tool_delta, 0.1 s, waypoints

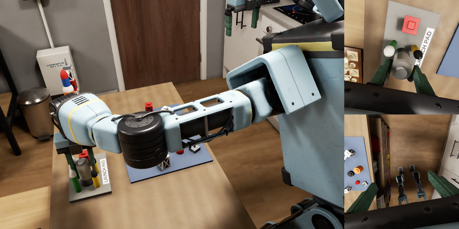R 228 425 1106, 0 100 0, 85 0 52, 110. L -319 675 698, -1 100 -2, 96 1 26, 50. Base. Camera 768, -3 58 81, 100 6 0

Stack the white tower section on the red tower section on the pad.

R500500500500500500500 L500513465500500500500 B500500500
